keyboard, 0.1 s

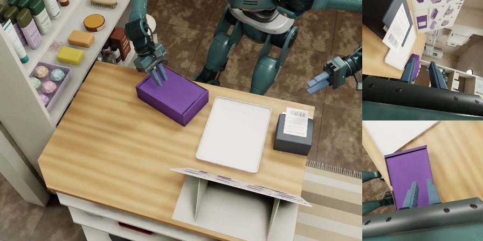R -117 1073 935, 32 91 -26, -62 0 -79, 20. L 395 1058 869, -88 25 -41, -24 -97 -7, 31. Base. Camera 2051, -4 82 58, 100 4 0

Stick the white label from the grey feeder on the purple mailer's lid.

R> x4 L> d8 f12 s1
